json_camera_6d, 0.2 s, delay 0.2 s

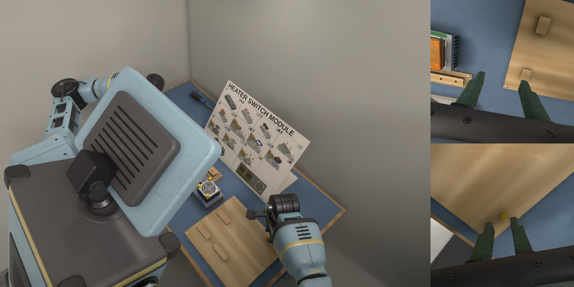R 186 309 959, -4 64 77, -14 -76 63, 27. L -223 -64 1150, -3 64 76, -62 -61 49, 55. Base. Camera 973, 4 -64 -76
{"right": {"position": [0.186, 0.309, 0.959], "rotation": [-0.990, 0.082, -0.114, -0.135, -0.765, 0.630], "gripper": 0.027}, "left": {"position": [-0.223, -0.064, 1.150], "rotation": [-0.780, 0.463, -0.420, -0.625, -0.608, 0.490], "gripper": 0.055}, "base": [0.000, 0.000, 0.000]}

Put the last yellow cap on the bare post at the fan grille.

{"right": {"position": [0.186, 0.311, 0.964], "rotation": [-0.990, 0.083, -0.111, -0.135, -0.764, 0.631], "gripper": 0.027}, "left": {"position": [-0.223, -0.064, 1.151], "rotation": [-0.781, 0.463, -0.420, -0.624, -0.608, 0.490], "gripper": 0.055}, "base": [0.000, 0.000, 0.000]}
